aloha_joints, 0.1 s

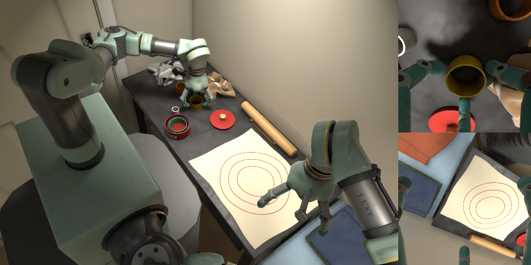R joints 100 52 -78 124 -120 129 119, 387 -234 1092, 0 0 -100, 0 100 0, 142, tips 0 -82 147, 71 41 147, -71 41 147. L joints 66 56 -74 100 -138 106 70, 481 337 870, 0 0 -100, 49 87 0, 63, tips 0 40 146, 34 -19 146, -34 -19 146. Torso joints 389. Base. Camera 32 -342 1732, 34 50 -80, 84 -55 2
[1.147, 0.974, -1.296, 1.743, -2.406, 1.855, 1.213, 0.44, 0.000, 0.040, 0.146, 0.034, -0.019, 0.146, -0.034, -0.019, 0.146, 1.738, 0.909, -1.360, 2.170, -2.092, 2.243, 2.072, 1.00, 0.000, -0.082, 0.147, 0.071, 0.041, 0.147, -0.071, 0.041, 0.147, 0.389, 0.000, 0.000, 0.000]

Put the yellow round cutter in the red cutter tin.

[1.147, 0.974, -1.296, 1.743, -2.407, 1.856, 1.213, 0.36, 0.000, 0.034, 0.145, 0.027, -0.015, 0.145, -0.027, -0.015, 0.145, 1.738, 0.909, -1.360, 2.170, -2.092, 2.243, 2.072, 1.00, 0.000, -0.082, 0.147, 0.071, 0.041, 0.147, -0.071, 0.041, 0.147, 0.389, 0.000, 0.000, 0.000]
